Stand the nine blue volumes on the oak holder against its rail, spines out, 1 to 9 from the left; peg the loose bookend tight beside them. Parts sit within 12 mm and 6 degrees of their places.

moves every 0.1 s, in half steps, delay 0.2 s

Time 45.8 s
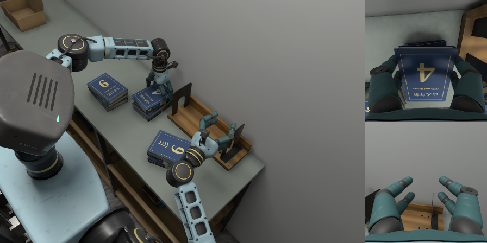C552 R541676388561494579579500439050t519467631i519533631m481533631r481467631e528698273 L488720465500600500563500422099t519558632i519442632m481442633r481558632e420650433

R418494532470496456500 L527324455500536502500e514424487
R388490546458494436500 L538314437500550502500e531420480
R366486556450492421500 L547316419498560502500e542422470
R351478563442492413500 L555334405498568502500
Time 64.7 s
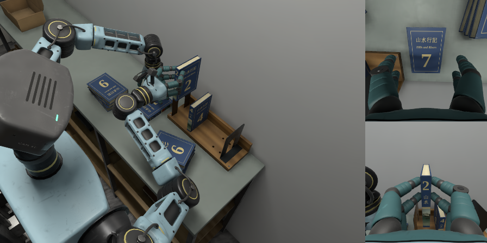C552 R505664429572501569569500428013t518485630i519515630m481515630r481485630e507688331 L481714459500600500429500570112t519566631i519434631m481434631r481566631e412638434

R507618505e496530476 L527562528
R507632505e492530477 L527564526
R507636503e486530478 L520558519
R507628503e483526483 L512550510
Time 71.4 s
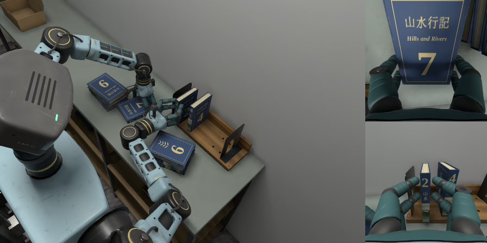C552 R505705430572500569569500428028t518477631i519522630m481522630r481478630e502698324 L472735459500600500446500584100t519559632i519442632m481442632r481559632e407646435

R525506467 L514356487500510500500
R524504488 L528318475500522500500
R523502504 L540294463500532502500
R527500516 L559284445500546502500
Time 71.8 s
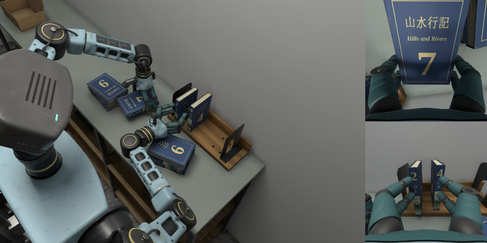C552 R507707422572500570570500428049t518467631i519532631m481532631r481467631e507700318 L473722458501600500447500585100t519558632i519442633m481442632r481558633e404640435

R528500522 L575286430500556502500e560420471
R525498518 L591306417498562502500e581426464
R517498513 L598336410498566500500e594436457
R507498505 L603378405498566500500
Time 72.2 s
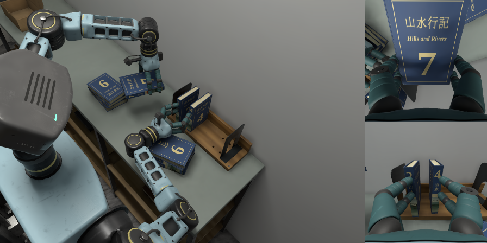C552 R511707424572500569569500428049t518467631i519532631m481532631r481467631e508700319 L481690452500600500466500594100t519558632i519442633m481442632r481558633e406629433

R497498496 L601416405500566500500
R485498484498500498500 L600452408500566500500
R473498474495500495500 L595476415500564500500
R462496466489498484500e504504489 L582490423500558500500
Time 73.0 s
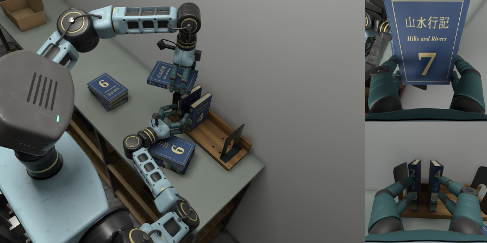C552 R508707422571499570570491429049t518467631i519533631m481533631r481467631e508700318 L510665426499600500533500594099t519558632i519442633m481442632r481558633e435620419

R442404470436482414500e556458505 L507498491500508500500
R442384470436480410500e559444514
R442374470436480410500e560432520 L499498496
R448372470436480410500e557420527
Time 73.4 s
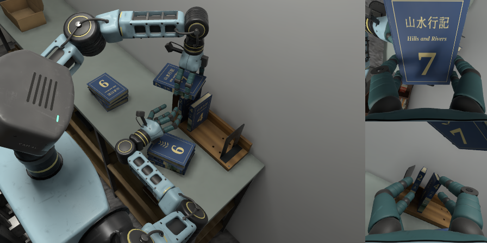C552 R500697417563494577563446444049t518467631i519533631m481533631r481467631e515696318 L515665422500600499544501590099t519558632i519442633m481442632r481558633e439621417

R455376475436482412500e542436521
R469394485444484420500e526460510
R481416495454486433500e511484502
R498442513467490453500e500502498
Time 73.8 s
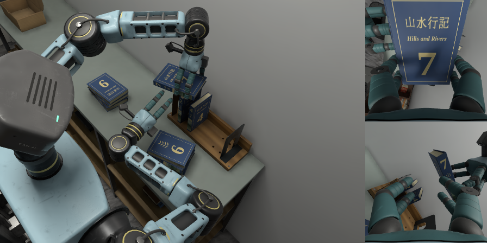C552 R491678413552495586531408476049t518467631i519533631m481533631r481467631e524686321 L515665422500600499545501589099t519558632i519442633m481442632r481558633e439621416

R509466529481492471500e491512497
R517484538489496486500e486520498
R519494539e488516500
R515498530
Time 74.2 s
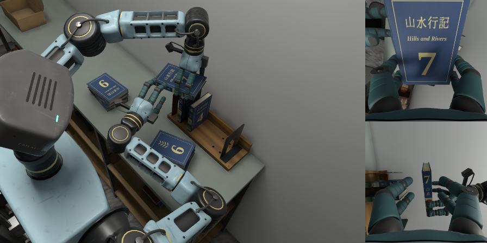C552 R490668415545500589503400498049t518467631i519533631m481533631r481467631e524684321 L515665422500600499545501589099t519558632i519442633m481442632r481558633e439621417

R509500519
hold
R502498502
hold
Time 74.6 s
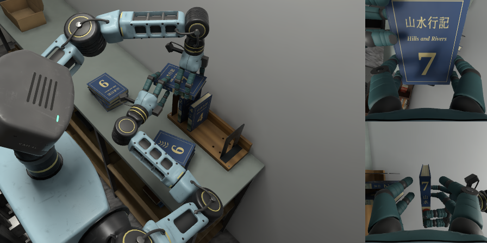C552 R492667421544500590500400500049t518467631i519533631m481533631r481467631e522686322 L515665422500600499545501589099t519558632i519442633m481442632r481558633e439621416

R500498498
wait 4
R497498494 L498498498
hold
R497498494
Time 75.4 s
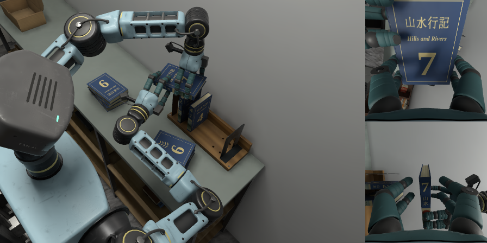C552 R493667421544500590500400500049t518467631i519533631m481533631r481467631e522686322 L515665422500600499545501589099t519558632i519442633m481442632r481558633e439621416

hold
hold
R499498496500500498500t500503500i500496500m500496500r500504500
R500500498500498498500t500512500i500488500m500488500r500512500
Ri500488500m500488500r500512500
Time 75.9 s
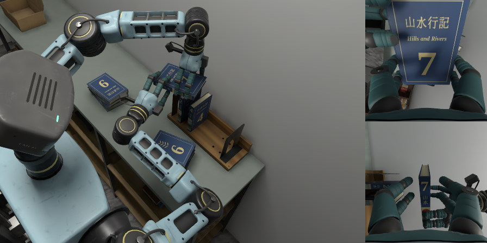C552 R492667421544500590500400500049t518467631i519533631m481533631r481467631e522686322 L515665422500600499545501589099t519558632i519442633m481442632r481558633e439621417

R500502498500498498500t500512500i500488500m500487500r500513500
R500500498500498498500t500503500i500497500m500497500r500504500
Rt500505499i500492498m500492498r500508498
Rt500504500i500495500m500495500r500505500
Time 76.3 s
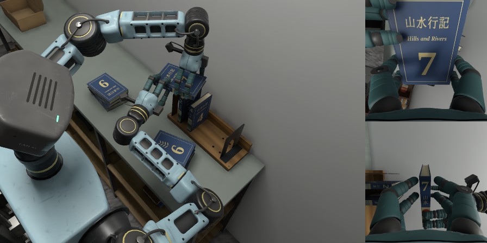C552 R492667421544500590499400500026t518479631i519521631m481521631r481478631e523686321 L515665422500600499545501589099t519558632i519442633m481442632r481558633e439621417

Rr500505500
Rt500501500i500498500m500498500r500503500
Rt500506497i500489495m500489495r500511495 L497498496
Rt500512495i500481491m500481491r500519491 Li500552497r500444496
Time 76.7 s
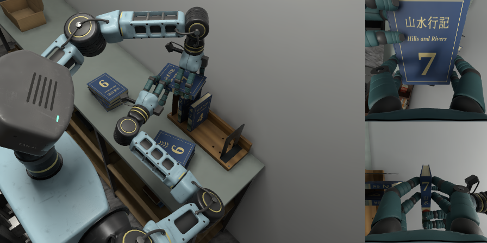C552 R492667421543500590499400501016t518483631i519516631m481516631r481483631e523686321 L515665422500600499545501589099t519558632i519442633m481442632r481558633e439621417

Rt500513494i500479490m500479489r500522489
Ri500481491m500480490r500521490 Lt500474503i500540501m500541501r500457501
Ri500481491m500480491 L498496498t500491502i500513503m500514503r500486503
L498488498t500501500i500499500m500499500r500501500
L500460500t500503500i500497500m500497500r500503500
L503434504t500503500
L506428513
L502438526t500503500i500498500m500497500r500502500
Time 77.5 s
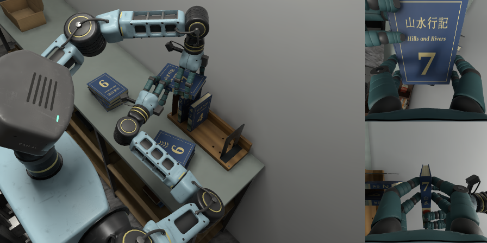C552 R492667421543500590499400501014t518484630i519515630m481515630r481484630e523686321 L515664423500600499545501590104t519560632i519439632m481440632r481561632e439620416

R499498496 L483460540502502500500t500503499i500497499m500496499r500503499
R501498496502500502500 L456480550502504500500t500503499i500497499r500503499
R509496494510502510500 L417492561500508500500r500503499
R517492491518506523500 L382496569500510500500i500498499
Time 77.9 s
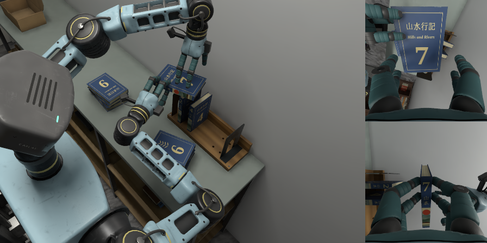C552 R493667421543500590499400501014t518485629i519515630m481515630r481484630e523686321 L515654426500600499545501589110t519564632i519437632m481437632r481563632e442618412

R531490482531510539500 L349498579500514500500m500499500
R545486476542514556500 L328502585500516500500t500501500
R560484469552516568500 L315514591500516500500e331520558
R571484465558518577500 L309534592500516500500e329534544
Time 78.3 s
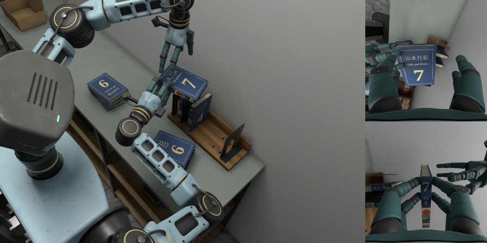C552 R495667420545498589510401493014t518485629i519515630m481515630r481484630e523688319 L500653437500600500549500587112t519565631i519435631m481435631r481565631e427617422

R581486462561518581500 L307570594500516502500
R584488459563520582500e479540463 L307606594500518502500
R586490459563520582500 L317638591500518502500
R585492461563520582500 L328662583500516502500
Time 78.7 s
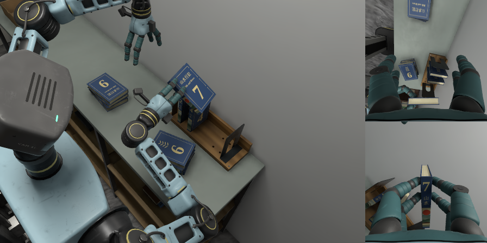C552 R506664415555493584545418464014t518485629i519515630m481515630r481484630e520696313 L471657452501600500557499582112t519566631i519434631m481434631r481566631e399622430

R577494462560520579500t500511496i500480491m500480490 L352674570500514502500
R569496466555518574500 L376672556500510502500
R554498472545516561500 L406652541500508502500
R541498479535512547500 L434626528
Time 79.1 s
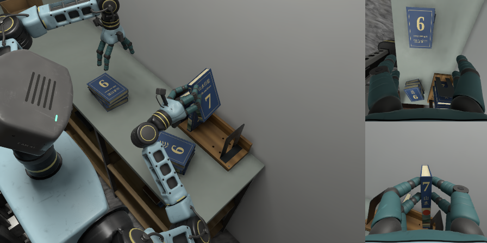C552 R519663409566495575568462438014t518485629i519515630m481515630r481484630e516702308 L444681467501600500564499577112t519566631i519434631m481434631r481566631e376636430

R524498486523508528500 L460588515
R512498490 L481552505
L492526501
R503498495502502502500
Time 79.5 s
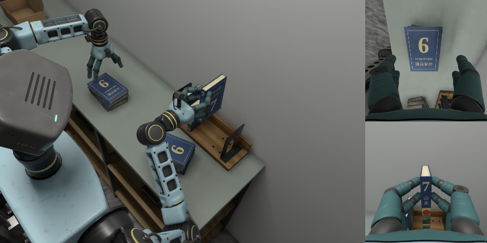C552 R526663406572499570570496428014t518484630i519515630m481515630r481484630e511705307 L432702473501600499566500575112t519566631i519434631m481434631r481566631e369644428

Re505496503
hold
R500498498502500500500
R499498496
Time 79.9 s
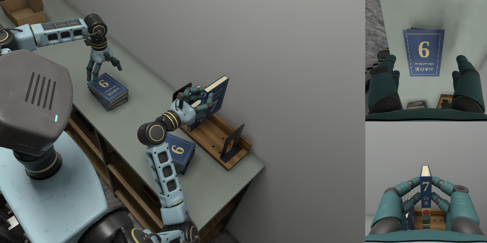C552 R527663405573500569569500427014t518484630i519515630m481515630r481484630e510705307 L431706473500600500566500575112t519566631i519434631m481434631r481566631e368645428

hold
hold
hold
L499496496
L501496496
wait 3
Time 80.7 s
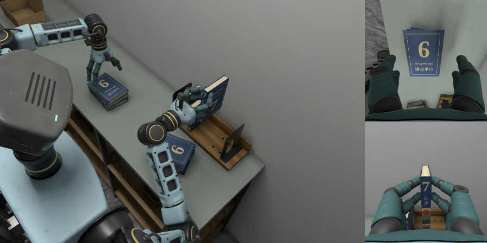C552 R527663405573499569569500427014t518484630i519515630m481515630r481484630e511705307 L431706473500600500566500575112t519566631i519434631m481434631r481566631e368645428

hold
R501510496500502500500 L494506499
R502528498 L488514502
R504560499500504500500 L479528506500498502500
R505588503 L473540511
R507616503e493518459 L470548511
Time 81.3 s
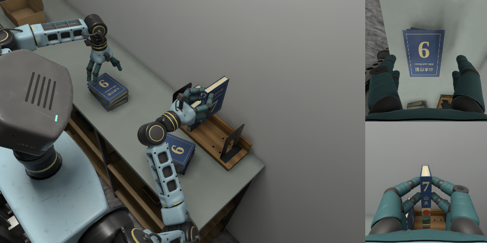C552 R527665405573500568568500427014t518484630i519515630m481515630r481484630e510705307 L430707473500600500566500575112t519566631i519434631m481434631r481566631e368645428

R507632505e494518456 L470552511
R509636503e493514461 L477548508
R507628503e491512469 L484544503
R504606501e492508479 L492542499
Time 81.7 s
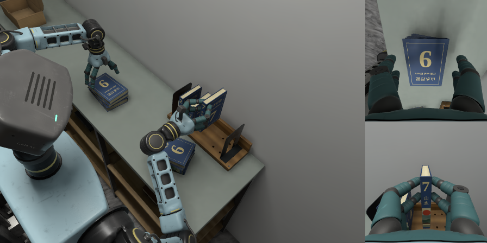C552 R529681406574500567567500426014t518484630i519515630m481515630r481484630e509708301 L426714476500600500566501575112t519566631i519434631m481434631r481566631e367646428

R502584500 L496540499
R502558500 L498532498
R502538498 L500522498
R502522498 L499512496
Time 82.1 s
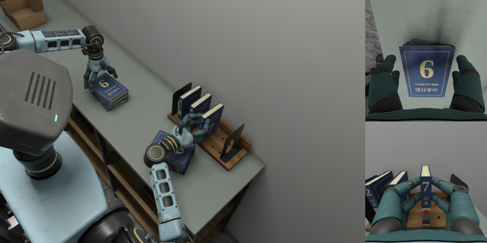C552 R529699407574499567567500426014t518484630i519515630m481515630r481484630e508710296 L424721476499600500566501575112t519566631i519434631m481434631r481566631e368647428

hold
hold
hold
R500500498
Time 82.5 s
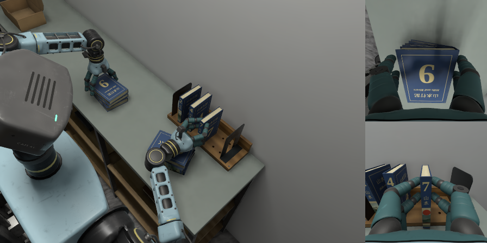C552 R530704407574499567567500426014t518484630i519515630m481515630r481484630e507710296 L424724476500600500566500575112t519566631i519434631m481434631r481566631e368648428

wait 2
R502500498t500505499i500489496m500489496r500511496 Lt500488500i500512500m500512500r500488500
Rt499500500i500501500m500501500r500501500
Rt500498500i500502500m500502500r500498500 Lt500494500i500510500m500510499r500497500
R495500493t500496500i500504500m500504500r500496500 Lt500492503i500518504m500516504r500484504
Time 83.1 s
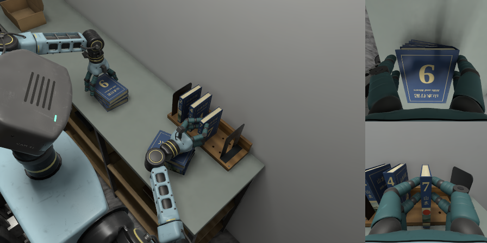C552 R529705407574499567567500426015t518484630i519515630m481515630r481484630e507710296 L424724476500600500566500575111t519563632i519437631m481437632r481564632e368648428

R481500483t501489500i500511500m500511500r500489500 L502494498t500478504i500539503m500537504r500462503
R466502478t500485500i500516500m500516500r500484500 L500486498t500463502i500555497m500553498r500442497
R454504490500498500500t500489500i500513500m500513500r500488500 L496468501m500554497
R449508509500496500500t500494501r500493500 L491446506
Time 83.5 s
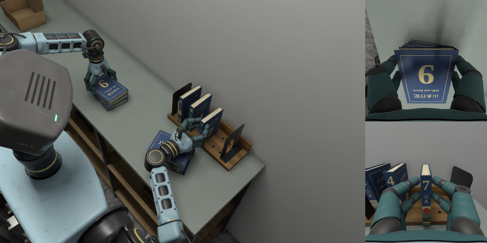C552 R529705407574500568568500426025t518479630i519520630m481520631r481479631e507711295 L424724476500600500566500575101t519559632i519442631m481442632r481560632e368648428

R457508520 L482410515500504500500i500555496r500445496
R471506521 L476378525500510500500
R491504520500498500500 L474346525500524500500
R507502519 L479326520500536500500e501468496
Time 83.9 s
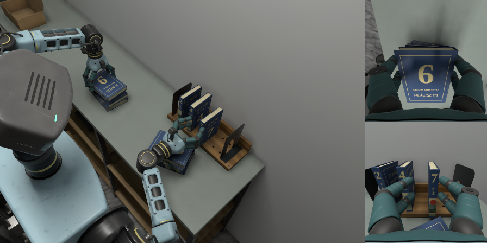C552 R522706407573500568568500427049t518467631i519532630m481533631r481468631e503712296 L423718477499600500566500575099t519558632i519442632m481442632r481558632e367647427

R520500521i500500501 L486316511500554500500
R524500522e512490522 L492318503500568500500
R522498521 L496336499500586500500
R517498513m500500501 L501360496498598500500
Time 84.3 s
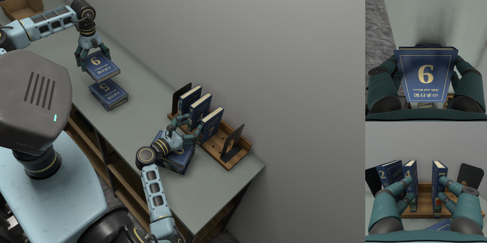C552 R521707411572500569569500428050t518467631i519533631m481533631r481468631e502712299 L419693481500600500578500563099t519557632i519442632m481442632r481558632e366643427

L509396492498608500500
R499498496 L520426484498614500500
R485498484500498498500 L538458473500616500500
R469498475497498494500 L560478459500616500500
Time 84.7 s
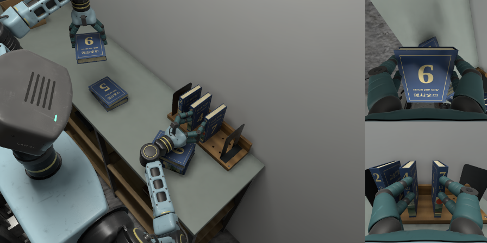C552 R524707414572500569569500428050t518467631i519533631m481533631r481468631e504710301 L419670482500600500598500518099t519557632i519442632m481442632r481558632e369637428

R455498473487496484500 L585490443500616500500e528480507
R443492477478494469500 L609494428500616500500
R433476487463490450500 L635496412500616500500
R424456495452486433500e516492507 L657498400498616500500
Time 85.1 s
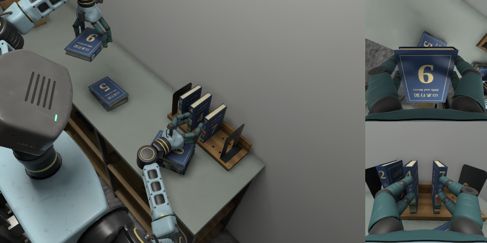C552 R520707411572499570570496428050t518467631i519533631m481533632r481468631e503711299 L427665477500600500590501456099t519557632i519442632m481442632r481558632e373635429

R417426500444482420500e523486516 L672498389498616500500
R413404501438480413500e529480525 L681498383498614498500
R411386501436480412500e530476535 L684498379498612498500
R411376499436480410500e531470547 L686498378498606498500
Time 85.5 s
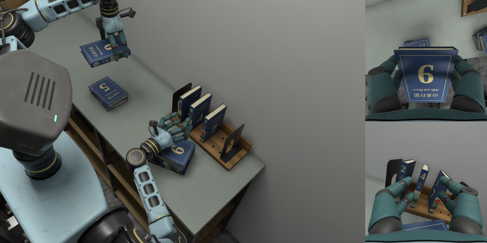C552 R509701410566495575567459438050t518467631i519533631m481533632r481468631e504711299 L450665463499600501546501411099t519557632i519442632m481442632r481558632e383630431

R421374500436480410500e534460557 L684498379498594498500
R433378499436480412500 L682500381498580498500
R449394499444482420500 L669498387498564498500
R465418498452484433500 L655500398500550498500
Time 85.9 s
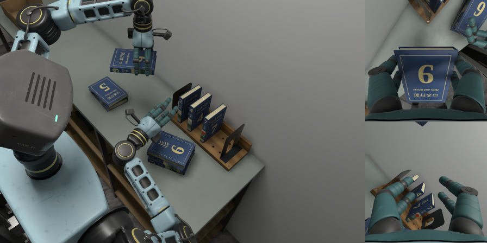C552 R495683411555494583541415467049t518467631i519533631m481533632r481468631e509707306 L479665445499600501489501401099t519557632i519442632m481442632r481558632e405625431

R479446498467488453500 L629498413500534498500
R489468498480492469500 L605498427
R499484504489496484500 L578498444
R506492513 L554498460
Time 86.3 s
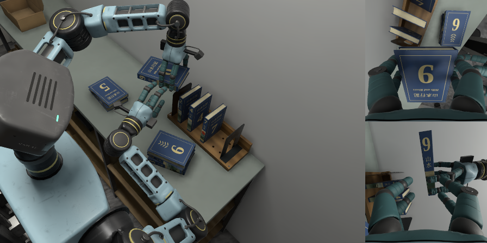C552 R489669412546499589507400495049t518467631i519533631m481533632r481468631e514699314 L504665429499600500459499409099t519557632i519442632m481442632r481558632e429624424

R513496526 L533498478
R519498537
R519500541
R518500535
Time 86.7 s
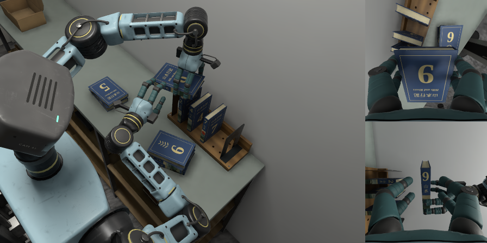C552 R489667413544500590500400500049t518467631i519533631m481533632r481468631e515697316 L514665422499600500456499410099t519557632i519442632m481442632r481558632e439624418

R512500524
hold
hold
hold
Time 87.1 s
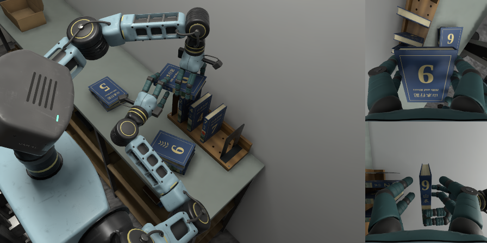C552 R492667420544500590500400500049t518467631i519533631m481533632r481468631e515696318 L515665422500600500456500410099t519557632i519442632m481442632r481558632e440624418

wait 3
L497498496
hold
hold
L497498496
hold
hold
R498498498500498500500t500506500i500494500m500494500r500506501
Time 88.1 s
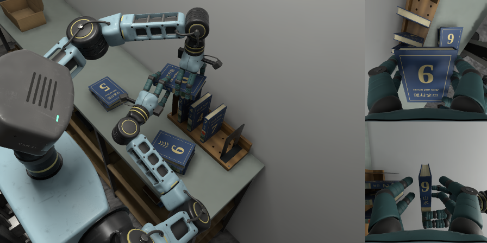C552 R493667420544500590500400500049t518467631i519533631m481533632r481468631e515696318 L515665422500600500456500410099t519557632i519442632m481442632r481558632e440624418

Rt500512500i500488500m500488500r500512501
R499500496498496498500t500512500i500487500m500487500r500512500
R499500496496496499500t500513500i500487500m500487500r500513500
R499500496498496498500t500503499i500496499m500495499r500505499 Lr500446497
Rt500508497i500488496m500488496r500512496
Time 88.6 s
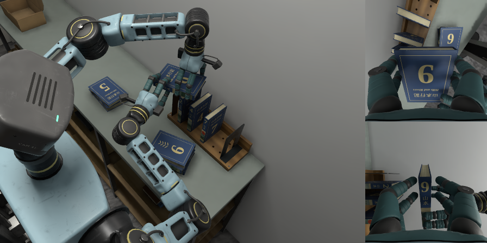C552 R492667420543500590500400501030t518477631i519524632m481524632r481476632e516696318 L515665422500600500456500410099t519557632i519442632m481442632r481558632e440624418

Rt500512495i500482492m500482492r500518492
Rt500515494i500478490m500478490r500522490 L498498498
Rt500513495i500480491m500480491
hold
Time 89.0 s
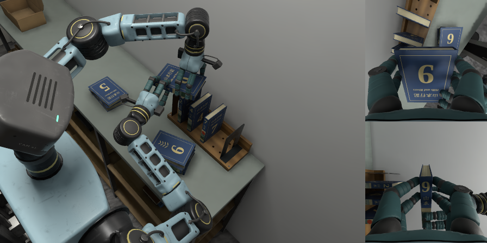C552 R493667420542501591499400502016t518484630i519516630m481516630r481484630e516695317 L515665422500600500457500410099t519558632i519442632m481442632r481558632e440624418

hold
L498496498t500483503i500529503m500528503r500472503
L498488498t499500500i500499500m500499500r500499500
L500460500t500502500i500498500m500498500r500502500
L505434503t500504500i500497500m500497500r500504500
L509426515i500497501
R499498496500500500500 L506438523500500500500t500503500i500496500m500498500
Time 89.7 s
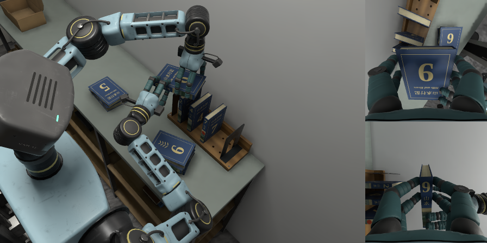C552 R492667420541501591499400502016t518484630i519516630m481516630r481484630e516695317 L515662423500600500457500410104t519560632i519439631m481440632r481561632e440624417

R501496496 L490462534500492500500t500503500i500497500m500497500r500502500
R503496495503500504500 L465480543502480500500m500497499
R511496492510502510500 L432492550502464500500t500502499i500499499m500497499r500502499
R522494484518506523500 L400496556502450500500e405488563
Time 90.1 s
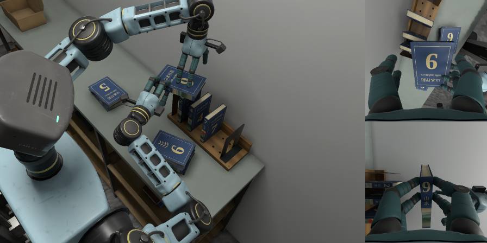C552 R493667420541502591500400502016t518484630i519517630m481516630r481484630e516695317 L516654427500600499458499409112t519564632i519435632m481437632r481564632e444621412

R540490475529510540500 L371498563500432500500i500499500e376490570
R559486463542514556500 L348498571500418500500i500499500e357494565
R577486454550518568500 L334500575498402500500
R592486445558520577500e484540444 L325508581498392502500m500499500
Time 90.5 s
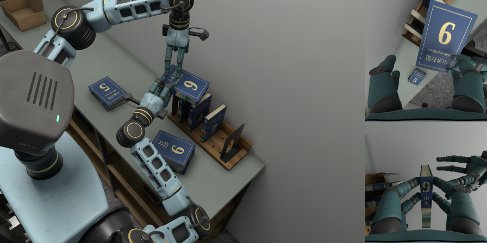C552 R497666418544499590514401492016t518484630i519517630m481516630r481484630e516698315 L500653436501600501485501401112t519566631i519434631m481435631r481565631e430619421

R601486440561522581500 L323530581498386502500
R607486437563522582500 L322558584498384502500
R609490436563522582500 L324596583500384502500
R607492437561522583500 L327630581500384502500
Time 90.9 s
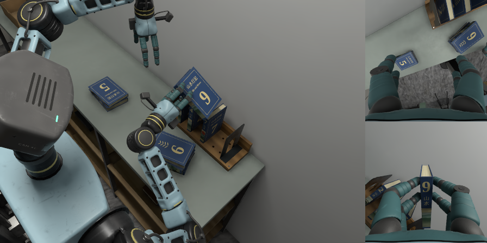C552 R511664410555494583550422462016t518484630i519517630m481516630r481484630e514704306 L474655450501600500542500409112t519566631i519434631m481434631r481566631e405620430

R598496442558522579500 L340658572500384502500
R586498448556522576500 L357674563498384502500
R570498457547518563500 L381676553500384502500e415566480
R553498466537514548500 L404668541500384502500
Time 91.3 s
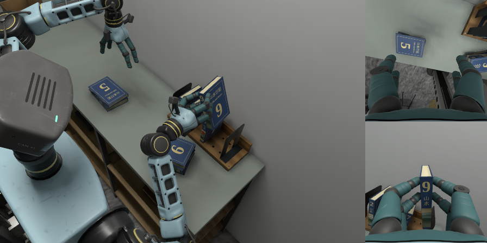C552 R528663401566496575570466437016t518484630i519517630m481516630r481484630e508709299 L448675463501600500587500451112t519566631i519434631m481434631r481566631e381632431

R535498478524510530500 L432642528502386502500
L454612516502388502500
R507498493507504507500 L473572507502398500500
L486540502502408500500
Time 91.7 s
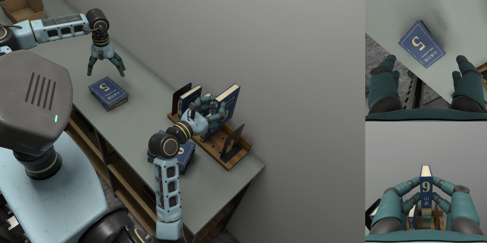C552 R536664396572500570570498428016t518484630i519517630m481516630r481484630e503712298 L433701470500600500599500512112t519566631i519434631m481434631r481566631e369642428

L496516499502424500500
L500506498500438500500
L500500498500456500500
L500498498500470500500
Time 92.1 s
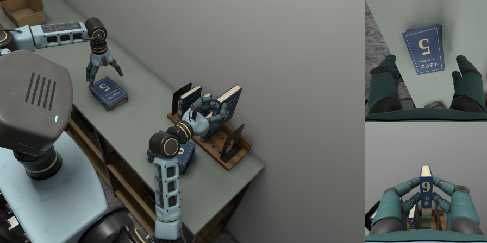C552 R537664396573500569569500427016t518484630i519517630m481516630r481484630e502712299 L431708471500600500582500558112t519566631i519434631m481434631r481566631e368645428

Rt500511496i500479490m500479490
hold
hold
hold
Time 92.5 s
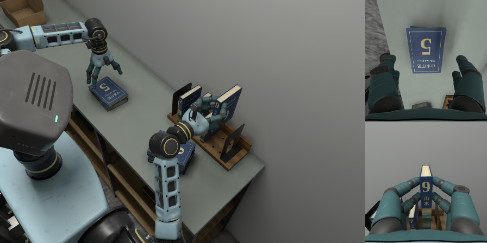C552 R537664396573500569569500427016t518484630i519516630m481516630r481484630e502712299 L431709471500600500571500570112t519566631i519434631m481434631r481566631e368645428

hold
hold
hold
L501496496
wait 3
R502510498 L496508501
R502528498 L491518506500498500500
